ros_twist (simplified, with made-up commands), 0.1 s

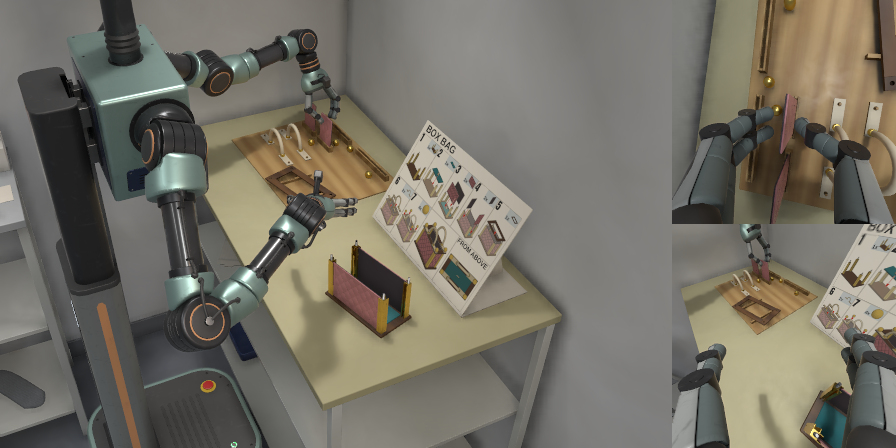R 412 -152 216, 50 71 -50, 82 -58 0, 126, tips 0 -75 146, 12 74 147, -12 74 147. L 667 366 109, 18 -32 -93, -98 -13 -15, 22, tips 0 20 145, 12 -19 147, -12 -19 146. Base. Camera -174 -1407 1251, 35 70 -62, 90 -44 1

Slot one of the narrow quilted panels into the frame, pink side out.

right_twist: {linear: {x: 0.000, y: 0.000, z: 0.000}, angular: {x: 0.00, y: 0.00, z: 0.00}}
right_gripper: {position: 0.126}
right_thumb: {thumb_x: 0.000, thumb_y: 0.000, thumb_z: 0.000}
right_index: {index_x: 0.000, index_y: 0.000, index_z: 0.000}
right_middle: {middle_x: 0.000, middle_y: 0.000, middle_z: 0.000}
left_twist: {linear: {x: -0.006, y: 0.002, z: -0.015}, angular: {x: 0.00, y: 0.00, z: 0.00}}
left_gripper: {position: 0.022}
left_thumb: {thumb_x: 0.000, thumb_y: 0.000, thumb_z: 0.000}
left_index: {index_x: 0.000, index_y: 0.000, index_z: 0.000}
left_middle: {middle_x: 0.000, middle_y: 0.000, middle_z: 0.000}
cmd_vel: {linear: {x: 0.000, y: 0.000}, angular: {z: 0.00}}
